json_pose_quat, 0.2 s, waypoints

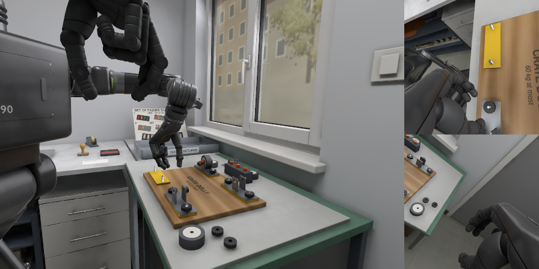R 416 -158 347, 0 0 -100, 82 58 0, 37, tips 15 21 124, 24 72 125, 6 73 125, -10 40 66, -22 39 59. L 343 231 138, 25 -8 -97, 92 -31 26, 38, tips 16 -20 125, 24 -73 125, 6 -73 125, -10 -40 66, -21 -39 59. Base. Camera 567 -386 335, -20 97 -15, 98 21 2
{"right": {"position": [0.416, -0.158, 0.347], "rotation": [0.001, 0.459, 0.888, 0.000], "gripper": 0.037, "thumb": [0.015, 0.021, 0.124], "index": [0.024, 0.072, 0.125], "middle": [0.006, 0.073, 0.125], "ring": [-0.010, 0.040, 0.066], "little": [-0.022, 0.039, 0.059]}, "left": {"position": [0.343, 0.231, 0.138], "rotation": [0.106, 0.805, 0.578, 0.076], "gripper": 0.038, "thumb": [0.016, -0.020, 0.125], "index": [0.024, -0.073, 0.125], "middle": [0.006, -0.073, 0.125], "ring": [-0.010, -0.040, 0.066], "little": [-0.021, -0.039, 0.059]}, "base": [0.000, 0.000, 0.000]}

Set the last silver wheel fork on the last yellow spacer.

{"right": {"position": [0.415, -0.159, 0.347], "thumb": [0.014, 0.021, 0.124], "index": [0.024, 0.072, 0.126], "middle": [0.006, 0.072, 0.125], "little": [-0.021, 0.039, 0.059]}, "left": {"position": [0.343, 0.230, 0.138], "thumb": [0.016, -0.021, 0.125], "ring": [-0.010, -0.040, 0.065]}, "base": [0.001, 0.001, 0.035]}
